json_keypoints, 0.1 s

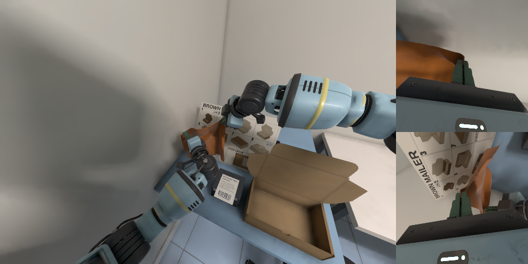R 659 -110 1035, 58 23 -78, -81 17 -55, 2. L 655 57 962, 90 44 -3, -4 15 99, 2. Base. Camera 183 0 1359, 78 0 -63, 0 -100 0
{"right": {"points": [589.8, -137.3, 1129.1, 668.3, -111.4, 1041.4, 650.5, -107.7, 1029.3]}, "left": {"points": [547.1, 3.9, 965.7, 654.3, 58.5, 972.9, 655.2, 55.3, 951.2]}, "base": [0.0, 0.0, 0.000]}

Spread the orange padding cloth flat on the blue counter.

{"right": {"points": [583.9, -132.9, 1123.5, 663.7, -111.1, 1036.0, 647.7, -107.3, 1024.6]}, "left": {"points": [558.0, 11.6, 982.2, 668.0, 60.3, 978.5, 666.3, 58.5, 958.7]}, "base": [0.1, 0.0, 0.000]}
